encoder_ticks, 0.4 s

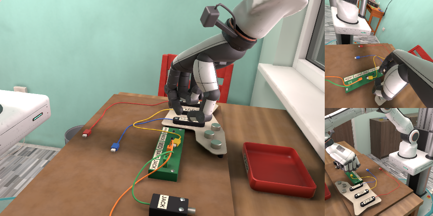R joints 4 42 68 -119 -124 89, 606 9 860, -6 -13 -99, -66 75 -6, 11, tips 24 44 155, 25 90 157, 9 62 105, -14 57 93, -31 55 85. Torso joints 397. Base. Camera 621 -515 1106, -12 91 -40, 99 15 6
2090,2524,2817,699,642,3057,11,24,44,155,25,90,157,9,62,105,-14,57,93,-31,55,85,397,0,0,2048

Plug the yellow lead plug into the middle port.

2027,2610,2718,714,466,3137,11,24,44,155,25,89,157,9,61,105,-14,57,93,-30,55,85,397,0,0,2048
